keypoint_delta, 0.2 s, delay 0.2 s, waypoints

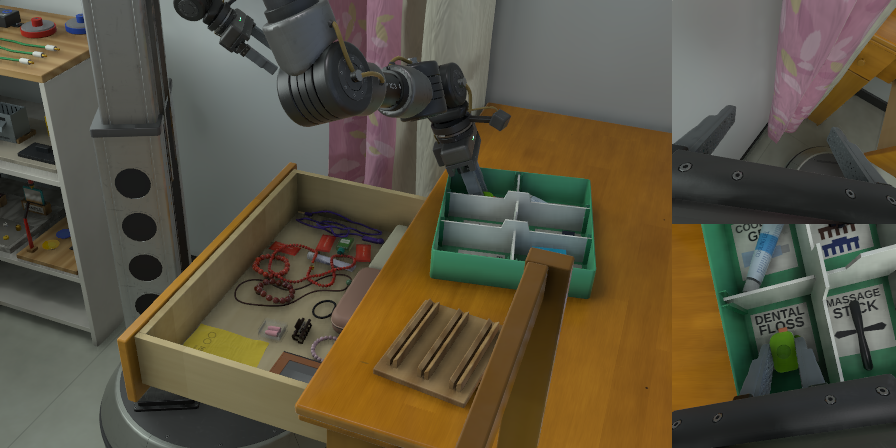R 251 741 1236, 40 91 -10, -23 0 -97, 27. L -139 687 1736, 77 64 2, 1 2 -100, 110. Base. Camera 1526, 0 54 84, 100 0 0

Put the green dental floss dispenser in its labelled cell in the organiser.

R500503500502501513497501488 L500500501500499498501501498 B500500500
